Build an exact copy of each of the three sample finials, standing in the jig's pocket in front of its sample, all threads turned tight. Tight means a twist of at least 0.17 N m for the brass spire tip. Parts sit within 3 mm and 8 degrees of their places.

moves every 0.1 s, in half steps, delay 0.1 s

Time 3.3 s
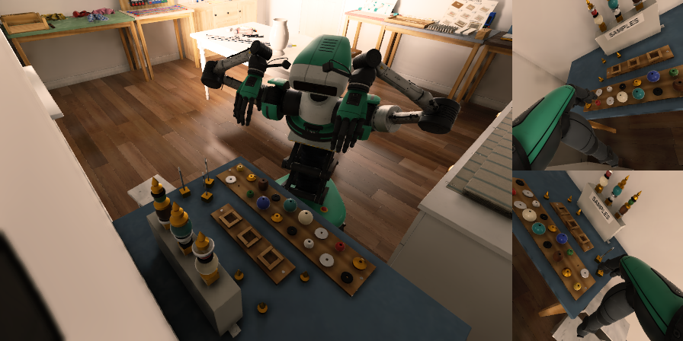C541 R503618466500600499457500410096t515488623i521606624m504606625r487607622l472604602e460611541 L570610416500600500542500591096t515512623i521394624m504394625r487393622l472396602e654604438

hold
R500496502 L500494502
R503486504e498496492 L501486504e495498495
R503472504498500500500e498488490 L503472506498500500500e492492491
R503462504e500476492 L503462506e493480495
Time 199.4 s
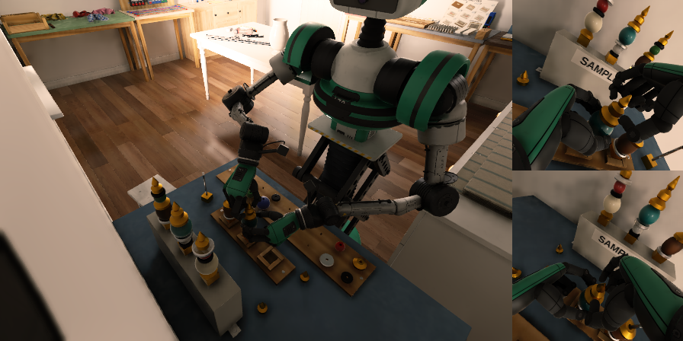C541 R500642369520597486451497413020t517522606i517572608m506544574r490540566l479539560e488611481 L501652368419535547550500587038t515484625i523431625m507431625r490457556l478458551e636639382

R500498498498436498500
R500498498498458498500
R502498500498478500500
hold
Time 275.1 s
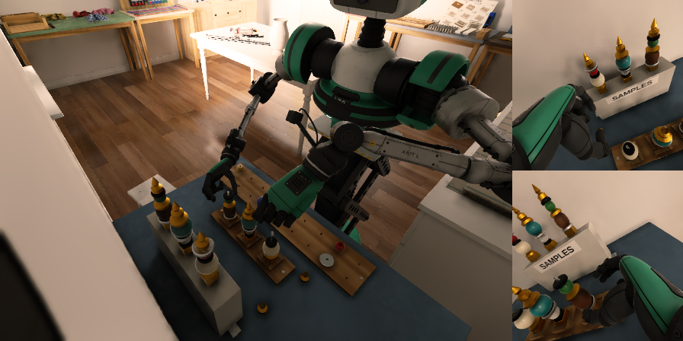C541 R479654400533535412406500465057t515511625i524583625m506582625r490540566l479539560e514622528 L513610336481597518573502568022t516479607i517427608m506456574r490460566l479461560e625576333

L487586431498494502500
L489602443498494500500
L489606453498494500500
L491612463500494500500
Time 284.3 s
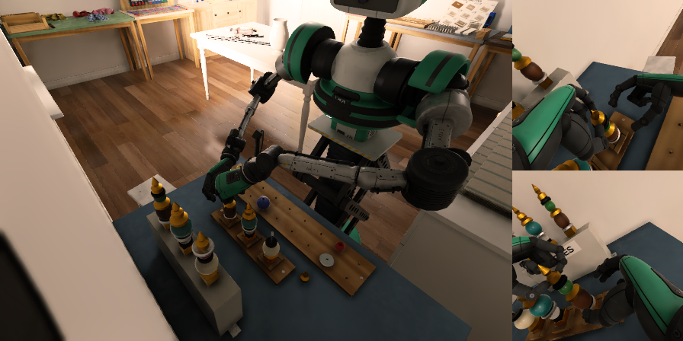C541 R479654400533535412406500465057t515511625i524583625m506582625r490540566l479539560e514622528 L485642385498597526600503498010t518470606i518436607m506455563r490457556l478458551e589584342

L496500501500578502500
L496500501502584502500
L496500503502590500500t500490496i502511494
L496500503502578502500t500496498i501505498
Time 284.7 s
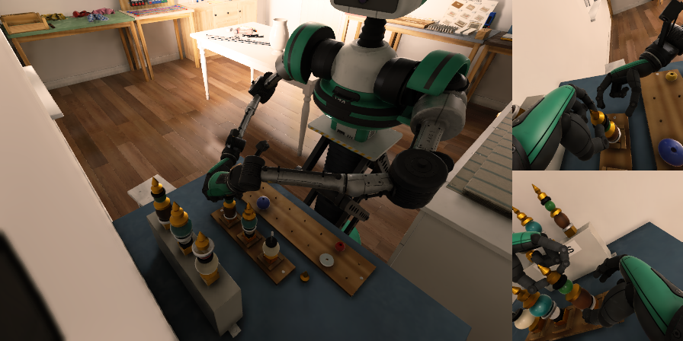C541 R479654400533535412406500465057t515511625i524583625m506582625r490540566l479539560e514622528 L485642385512596523583503444010t518470606i518436607m506455563r490457556l478458551e580590349

L497498505500558502500t500501500i500499500
L500496502500532502500
Lt500502500i500498500
L502496498500502500500t500503501i500498500
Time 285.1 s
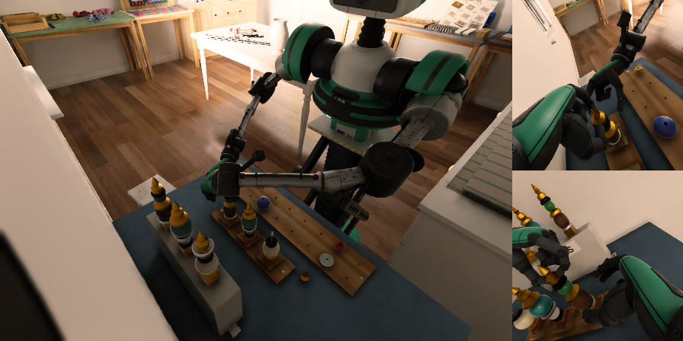C541 R479654400533534412406500465057t515511625i524583625m506582625r490540566l479539560e514622528 L485642385518596520565504424012t518472606i517434608m506455563r490457556l478458551e573590355

Lt499505501i499496500m500500501
Lt499505501i499494500m500501505r500501502l500500503
Lt499504500m500500506r500502506l501502505
Li500498500m500500506r500502504l501503504
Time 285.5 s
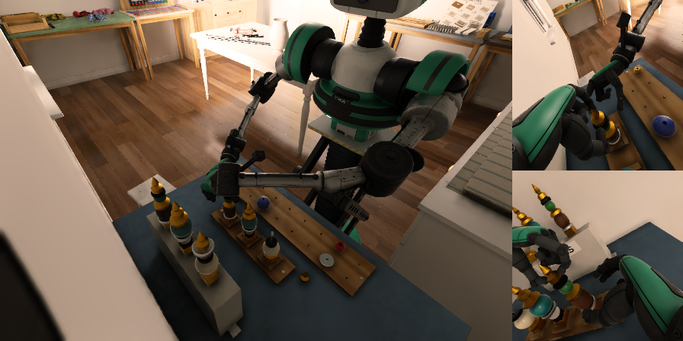C541 R479654400533535412406500465057t515511625i524583625m506582625r490540566l479539560e514622528 L485641385518596520565504424020t517477607i517428608m506456567r490458558l478459554e572590355

Lm500500506r500502506l501502504
Li500501500m500501505r500501505l500500503
L500500500500494500500
L500500500500478500500m500500502l500500502
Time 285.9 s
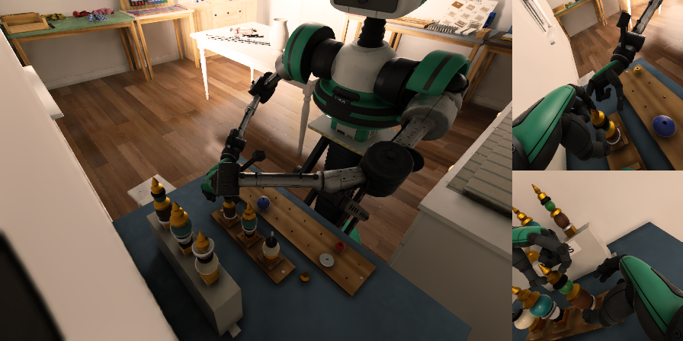C541 R479654400533535412406500465057t515511625i524583625m506582625r490540566l479539560e514622528 L485641385518596520566504425021t517478607i517428608m506457573r490460565l478460558e573590355

L502500500500456500500r500500501
L504498499500434500500e563490447
L506498499500420498500
L506498499500414500500
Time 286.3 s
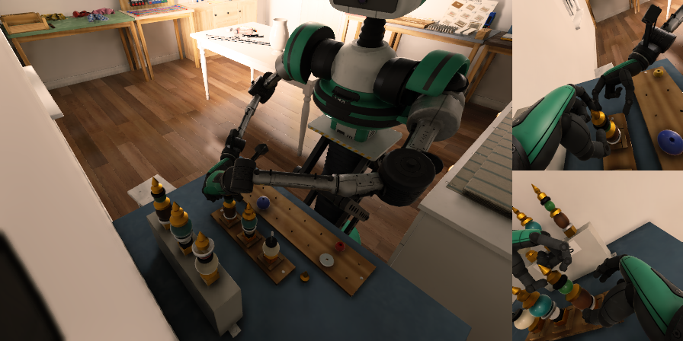C541 R479654400533535412406500465057t515511625i524583625m506582625r490540566l479539560e514622528 L485641385509597524590503457021t517478607i517429608m506456574r490460566l478461559e583588346

L505498503500418500500e541474470
L503498506502422500500e530500484
L503498504502422500500
L502500502500414500500
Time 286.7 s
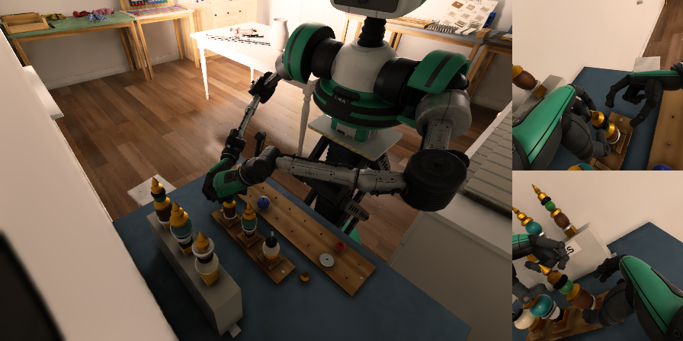C541 R479654400533534412406500465057t515511625i524583625m506582625r490540566l479539560e514622528 L486641386494596526599503511021t517478607i517429608m506456574r490460566l478461559e590587342

L502498502498408500500
L500498502500398500500
L498498502500386498500
L498498502500390498500e422526562
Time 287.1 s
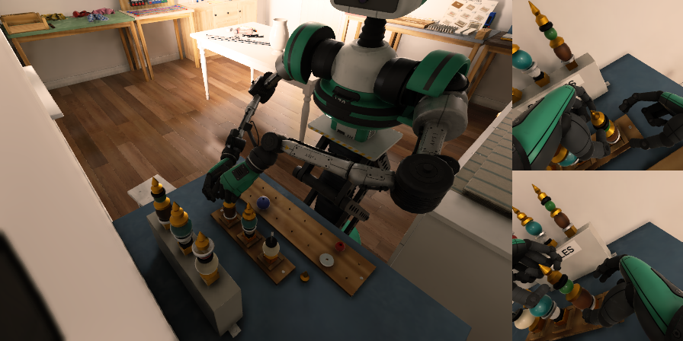C541 R479654400533535412406500465057t515511625i524583625m506582625r490540566l479539560e514622528 L485641386479596517570503572021t517478607i517429608m506456574r490460566l478461559e584592347

L501498504498414498500
L502500502498446498500
hold
hold
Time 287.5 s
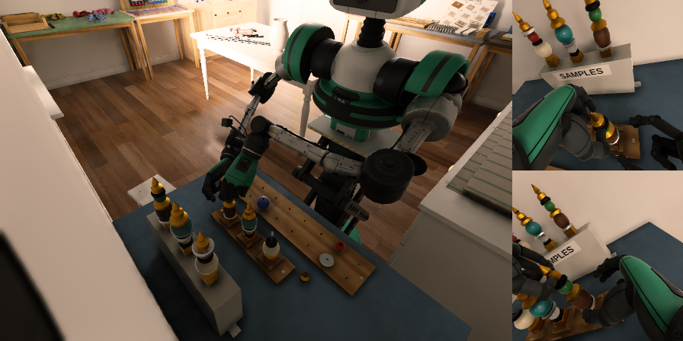C541 R479654400533534412406500465057t515511625i524583625m506582625r490540566l479539560e514622528 L485641386473596506534503594021t517478607i517429608m506456574r490460566l478461559e575595355

L502500498500498498500
L500500500
hold
R500500498 Lt500498500i500502500
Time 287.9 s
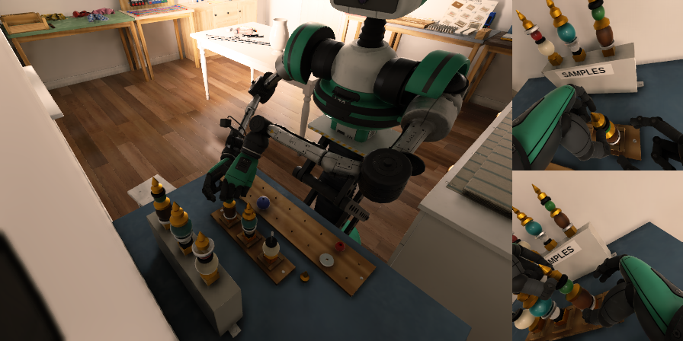C541 R479654400533535412406500465057t515511625i524583625m506582625r490540566l479539560e514622528 L485641386474596506534503594021t517478607i517429608m506456574r490460566l478461559e574595355

R506504487 Lt500495499i500505500
R513510473 L502502500
R519514460 Lt500496500i500505500
R520516455t500502500i500497500m500498500 Li501505500
